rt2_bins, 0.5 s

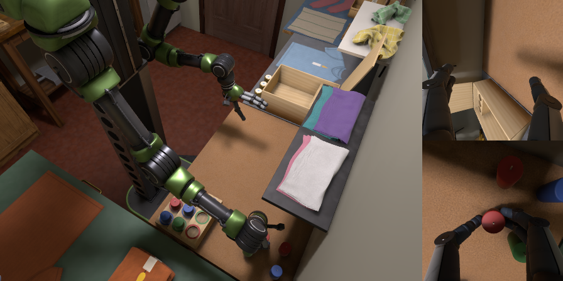R 636 -191 862, 28 13 -95, 43 -90 0, 31, tips 0 -24 145, 12 22 146, -12 25 147. L 376 213 1001, 84 0 -54, -54 0 -84, 126, tips 0 75 145, 12 -75 147, -12 -74 147. Base. Camera 647 -572 1909, -31 50 -81, 86 51 -1

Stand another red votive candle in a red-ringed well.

0 127 128 136 128 128 128 224 128 128 128 128 127 128 128 126 127 128 128 128 128 128 128 0 128 128 128 128 128 128 128 128 128 128 128 128
